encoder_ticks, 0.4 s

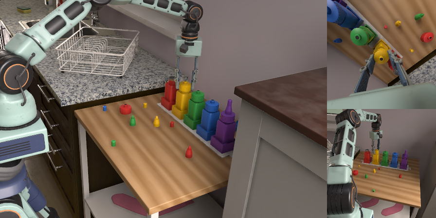R joints -19 55 -32 57 28 74 112, 674 50 147, 0 0 -100, -86 52 0, 46. Torso joints 400. Base. Camera -85 -1015 700, 47 75 -46, 86 -51 5
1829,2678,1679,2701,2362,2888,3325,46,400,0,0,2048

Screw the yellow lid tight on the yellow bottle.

1832,2676,1686,2701,2356,2887,3294,57,400,0,0,2048
